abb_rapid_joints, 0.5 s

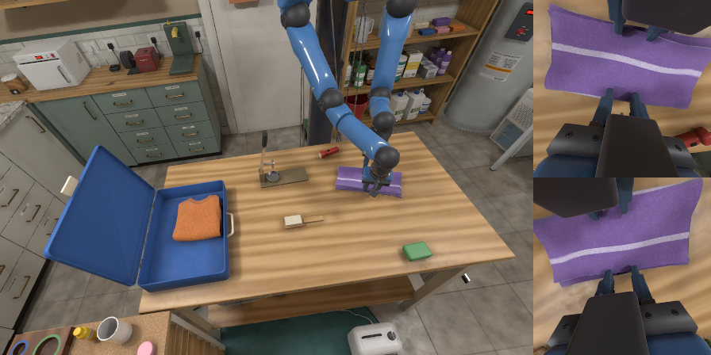R joints -17 46 44 8 -101 -140, 611 -18 34, -21 8 -97, 38 93 0, 33. L joints -25 16 96 0 -106 3, 508 22 36, 10 -4 -99, -37 -93 0, 32. Torso joints 708. Base. Camera 1171 -445 837, -66 2 -75, 13 99 -8
T_ROB_R: MoveAbsJ [-17.2,46.1,44.3,8.4,-100.6,-140.0], vmax, fine, tool0;
T_ROB_R: g_MoveTo 32.7;
T_ROB_L: MoveAbsJ [-24.6,16.2,95.6,-0.4,-105.6,2.9], vmax, fine, tool0;
T_ROB_L: g_MoveTo 32.2;
Set_torso [707.7];
Set_base [0.0,0.0,0.0];

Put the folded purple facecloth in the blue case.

T_ROB_R: MoveAbsJ [-17.3,45.7,43.9,8.3,-99.8,-140.4], vmax, fine, tool0;
T_ROB_R: g_MoveTo 35.7;
T_ROB_L: MoveAbsJ [-24.5,16.2,94.3,-0.4,-104.2,2.8], vmax, fine, tool0;
T_ROB_L: g_MoveTo 36.2;
Set_base [-0.1,-0.1,0.0];
